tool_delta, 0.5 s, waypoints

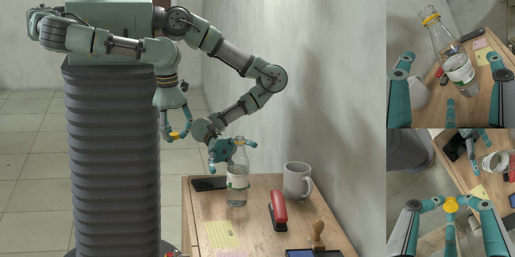R -47 599 1423, 11 99 -1, 54 -6 -84, 26, tips 0 -21 146, 18 11 145, -19 11 146. L 141 714 1458, 39 12 -91, -91 -5 -40, 142, tips 0 82 147, 71 -41 147, -71 -41 147. Camera 815, 0 38 93, 100 -1 0

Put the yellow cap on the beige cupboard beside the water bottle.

R528521626483523517485t501512494i486490492m514492492 L506489416481506504500t500499500i500500500m500500500
